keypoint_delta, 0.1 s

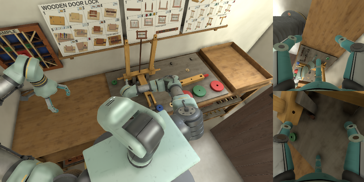R -48 912 625, -1 79 61, 22 60 -77, 142, tips 0 -82 147, 71 41 146, -76 42 145. L -396 611 355, 0 100 0, -96 0 29, 100, tips 0 58 147, 50 -29 147, -50 -29 147. Base. Camera 1780, 1 83 56, 100 -2 0

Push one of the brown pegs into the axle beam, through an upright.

R501497506505516494501500481t500500500i500500500m498504498 L500500500496500501504500499t500501500i500500500m500500500 B500500500
